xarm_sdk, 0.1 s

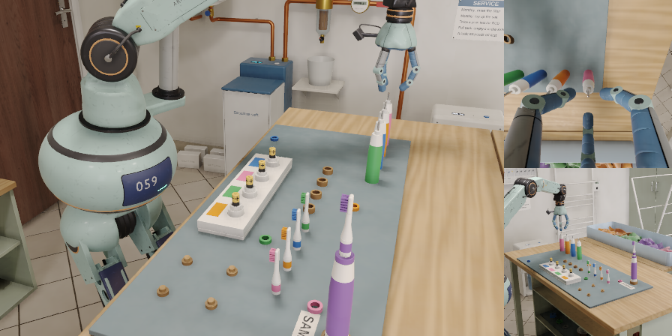R 423 486 172, 0 -1 -100, 17 98 -1, 43, tips 0 -30 147, 25 14 146, -26 15 146. Base. Camera 895 -604 486, -58 69 -43, 76 64 0
arm.set_servo_cartesian([423.3, 486.0, 171.7, -179.6, -0.2, 170.1])
arm.set_gripper_position(257)
arm.move_thumb(0.0, -29.7, 146.6)
arm.move_index(25.3, 14.3, 146.3)
arm.move_middle(-25.7, 15.1, 146.4)
base.move(0.0, 0.0, 0.0)

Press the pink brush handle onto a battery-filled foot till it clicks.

arm.set_servo_cartesian([423.3, 485.9, 172.2, -179.9, 0.0, 170.0])
arm.set_gripper_position(259)
arm.move_thumb(0.0, -29.2, 145.8)
arm.move_index(25.4, 14.4, 146.2)
arm.move_middle(-25.8, 15.1, 146.3)
